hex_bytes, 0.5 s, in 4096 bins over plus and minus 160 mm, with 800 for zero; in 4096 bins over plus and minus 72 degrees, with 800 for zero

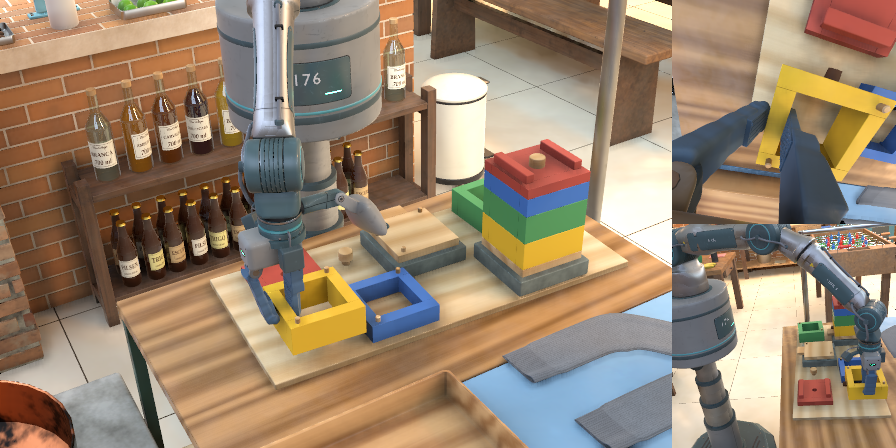R -112 795 1060, 0 100 0, 91 0 41, 19. Camera 879, -3 52 85, 100 5 0

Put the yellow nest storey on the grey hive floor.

98FAF94AA800800800FFF
